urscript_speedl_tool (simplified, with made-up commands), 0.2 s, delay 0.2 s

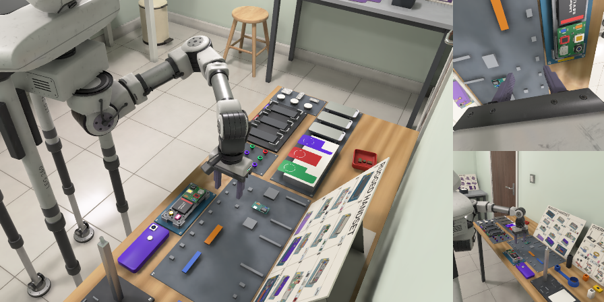R 31 804 770, -1 100 -1, -85 0 52, 60. Base. Camera 870, 2 65 76, 100 -3 0

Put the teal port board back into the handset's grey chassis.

speedl(in_tool([-0.056, -0.143, 0.062, 0.00, 0.00, 0.00]), a=5)
rq_move(117)
set_base([0.000, 0.000, 0.00])
